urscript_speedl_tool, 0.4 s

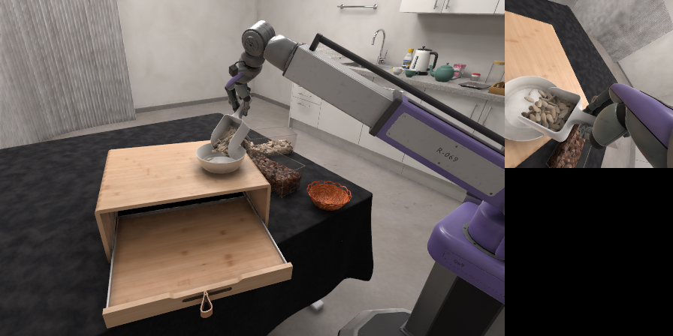R -24 261 853, 22 97 6, -67 10 73, 12, tips 15 33 121, 23 62 123, 6 57 122, -8 29 64, -17 31 57. Camera 594, 2 47 88, 100 -4 0

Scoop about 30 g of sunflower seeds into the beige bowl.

speedl(in_tool([0.063, -0.005, -0.051, 0.00, -0.54, 0.04]), a=5)
rq_move(255)
set_thumb([0.000, 0.000, 0.000])
set_index([0.000, 0.000, 0.000])
set_middle([0.000, 0.000, 0.000])
set_ring([0.000, 0.000, 0.000])
set_little([0.000, 0.000, 0.000])
